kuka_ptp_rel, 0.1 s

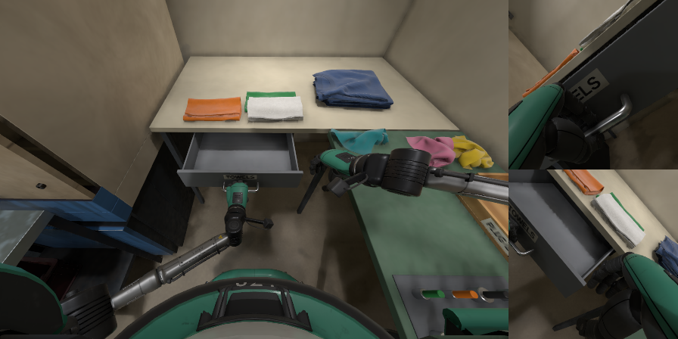R joints 85 83 -102 143 35 -50 59, 381 -189 927, 8 2 -100, 94 33 8, 41, tips 15 19 125, 21 75 125, 4 75 125, -13 76 122, -27 77 109. L joints 9 23 -57 94 -60 -53 92, 454 44 730, 57 0 -82, -82 0 -57, 0, tips 15 -39 124, 21 -52 126, 4 -51 124, -12 -53 122, -28 -56 109. Torso joints 288. Base. Head 0 49. Camera 113 0 1334, 60 0 -80, 0 -100 0

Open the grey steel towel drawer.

R: GRIP(41.4)
L: PTP_REL {A1 -0.30, A2 0.08, A3 -0.08, A4 0.29, A5 -0.21, A6 -0.20, A7 0.03}
L: SET_thumb({thumb_x -0.2, thumb_y 1.2, thumb_z 0.6})
